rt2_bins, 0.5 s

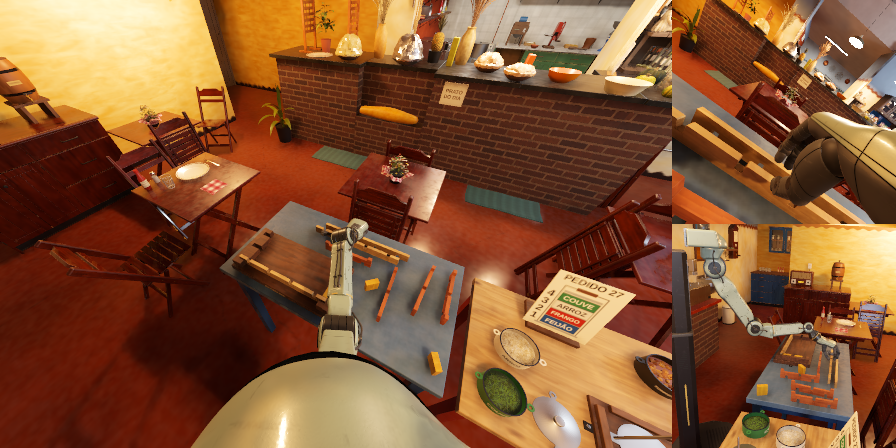R 791 -186 73, 21 -15 -97, 79 -56 26, 22, tips 19 36 149, 30 76 150, 8 77 150, -14 49 80. Base. Head -7 46. Camera 110 -10 887, 69 -8 -72, -12 -99 0

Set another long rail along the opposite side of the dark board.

0 128 129 107 128 128 128 215 128 128 128 128 128 128 128 128 128 128 128 128 128 128 128 128 128
